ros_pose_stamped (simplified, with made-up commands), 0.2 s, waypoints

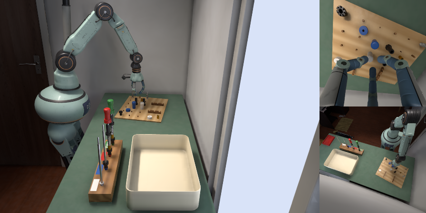R 418 141 135, 2 1 -100, 34 94 2, 26, tips 0 -21 147, 19 11 147, -18 11 146. Base. Camera 528 -1519 776, 3 91 -41, 100 -2 3
pose: {position: {x: 0.4175, y: 0.1408, z: 0.1352}, orientation: {x: 0.174, y: 0.985, z: 0.006, w: 0.009}}
gripper: {position: 0.0262}
thumb: {thumb_x: 0.0000, thumb_y: -0.0208, thumb_z: 0.1466}
index: {index_x: 0.0185, index_y: 0.0107, index_z: 0.1467}
middle: {middle_x: -0.0182, middle_y: 0.0105, middle_z: 0.1464}
base: {forward: 0.0000, left: 0.0000, turn_left: 0.000}

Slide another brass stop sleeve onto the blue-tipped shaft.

pose: {position: {x: 0.4279, y: 0.1929, z: 0.1235}, orientation: {x: 0.137, y: 0.990, z: 0.004, w: 0.006}}
thumb: {thumb_x: 0.0000, thumb_y: -0.0215, thumb_z: 0.1465}
index: {index_x: 0.0186, index_y: 0.0108, index_z: 0.1466}
middle: {middle_x: -0.0185, middle_y: 0.0108, middle_z: 0.1466}
